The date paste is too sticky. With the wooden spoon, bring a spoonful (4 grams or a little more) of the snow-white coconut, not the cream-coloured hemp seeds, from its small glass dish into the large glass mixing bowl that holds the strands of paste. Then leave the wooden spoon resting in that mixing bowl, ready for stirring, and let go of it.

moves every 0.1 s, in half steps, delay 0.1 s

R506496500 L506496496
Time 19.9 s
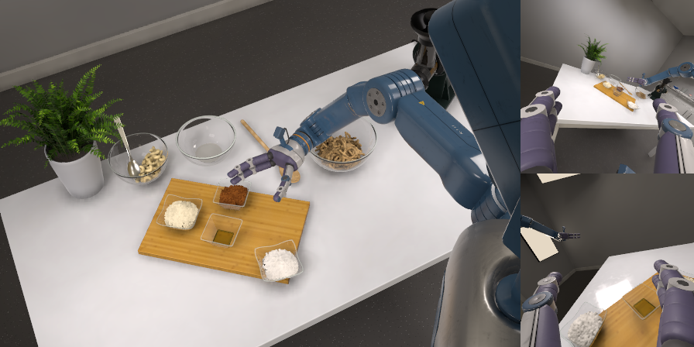C548 R482773483433505426429525566126t500425646i512574647m488574647e561709484 L429754326490508599592464512126t500575645i512426647m488426647e498694267

R507498509 L501498486
hold
R505496498501502498500 L504496495498498499500
hold
hold
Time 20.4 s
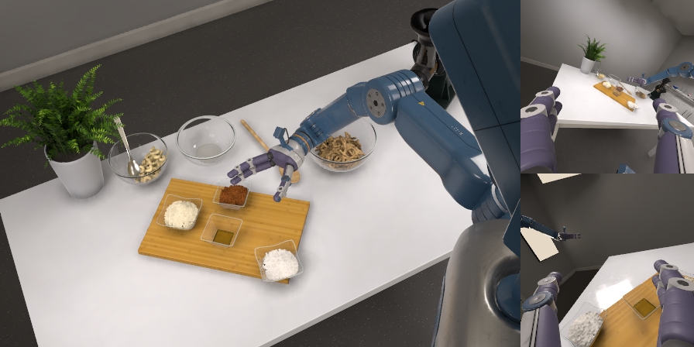C548 R482773484433506426430526566126t500425646i512574647m488574647e561709484 L428754325490509599592463513126t500575645i512426647m488426647e498694266

L506496496
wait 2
Rt500501500i500499500m500499500
R507496505501502496500t500512500i500488500m500488500
R507496509501502492500
R510496519500504485500t500511499i500489499m500489499
R511496526501506477500t500507499i500490499m500490499
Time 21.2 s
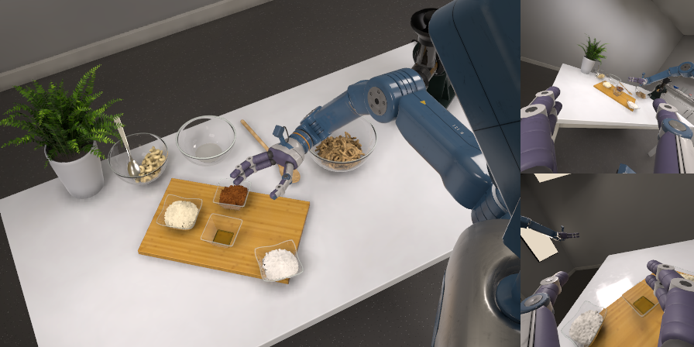C548 R482773486432509427432529567107t500437646i512561647m488561647e562708485 L428754325490509599592463513126t500575645i512426647m488426647e499694266

R511496537502510468500t500506500i500489500m500489500
R512494541502512462500t500506500i500488500m500488500
R514494546503514458500t500506500i500488499m500488499
R512494546504514457500t500507500i500488495m500488495
R511496547506518457500t500508500i500488489m500488489
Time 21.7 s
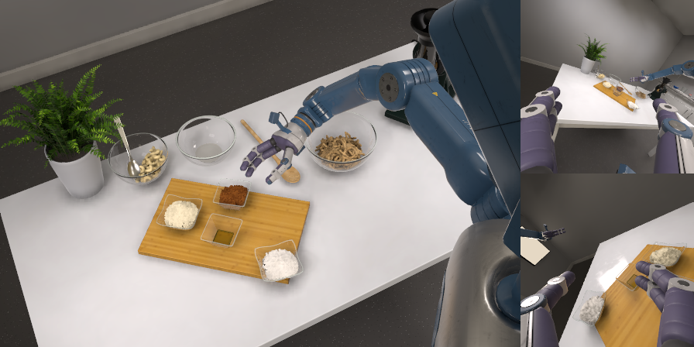C548 R484774497433532434451548573081t500446646i512544645m488544645e568702487 L428754325490509599592463513126t500575645i512426647m488426647e499694266

R512496546507520460500t500509500i500487486m500487486
R515494544507520460500t500509497i500489489m500489489
R515494543507522460500t500509493i500489494m500489494
R514494542509524461500t500509489i500490498m500490498
R512494541510526463500t500512486i500494499m500494499
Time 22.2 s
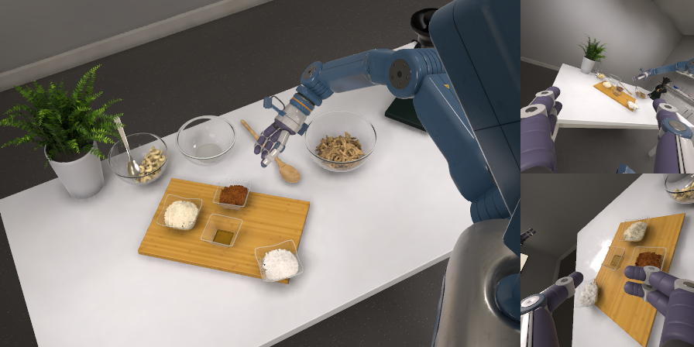C548 R486774509438559448484556581048t500461639i512526631m488526631e572696487 L428754325490509599592463513126t500575645i512426647m488426647e499694266

R512496541510526463500t500511490i500494499m500494499
R514496542510528463500t500509495i500496500m500496500
R514496542511528466500t500506499
R514496542513530466500t500505500i500498500m500498500
R512496539514530469500t500505500i500500499m500500499
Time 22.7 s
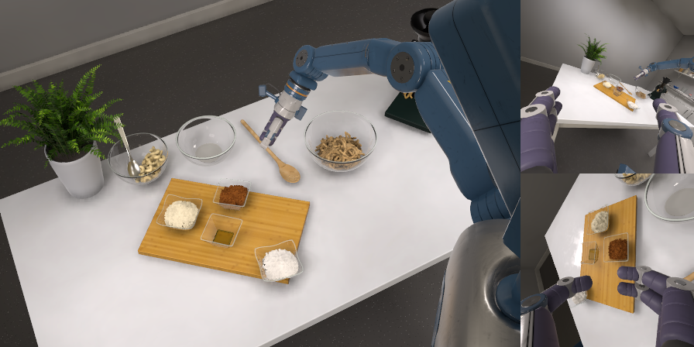C548 R487775521449580467520548585029t500474630i512520631m488520631e571692485 L428754325490509599592463513126t500575645i512426647m488426647e499694266

R514496540514532469500t500505499i500498499m500498499
R514498540514534471500t500504500i500499500m500499500
R514498542515536472500t500502499i500498500m500498500
R514498540517536474500t500502500i500500501m500500501
R516498541517536474500t500501500
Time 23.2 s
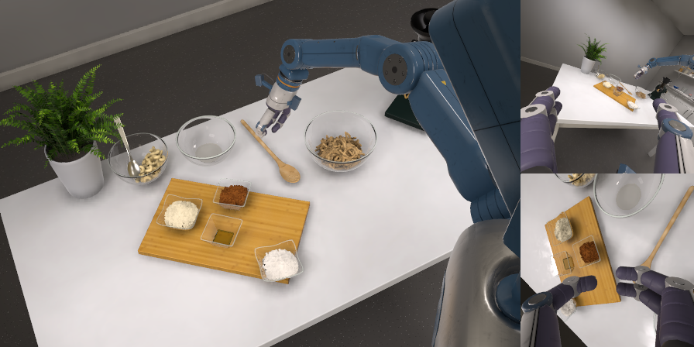C548 R489775534467594492557527578022t500479629i512519631m488519631e566690482 L428754325490509599592463513126t500575645i512426647m488426647e499694266

R516498541518536477500i500501500m500501500
R516498541517536479500
R516498536516534481500
R518500535517534483500
R518498526516528487500
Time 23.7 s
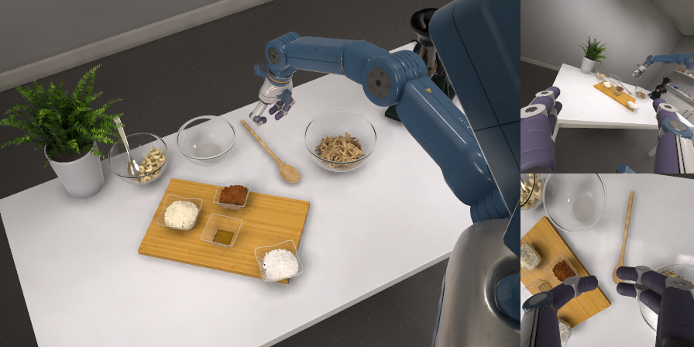C548 R491776545484598513580505560023t500480629i512519630m488519630e557695479 L428754325489509599592463513126t500575645i512426647m488426647e499694266

R519498518510522491500
R518498509507516494500
R519498501506510496500
hold
hold
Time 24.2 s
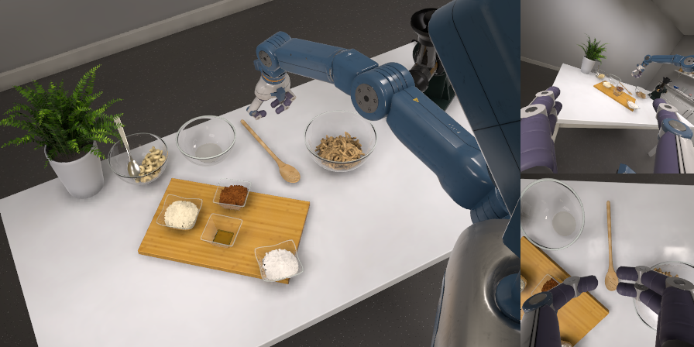C548 R491777549490598518585499552023t500480629i512519630m488519630e554700478 L428754325490509599592463513126t500575645i512426647m488426647e499694266

hold
hold
hold
R518502488e475558492 L504504495e471528536
R518514488e475570492 L506514496e471538536
R518528488e475584492 L506528496e473552537
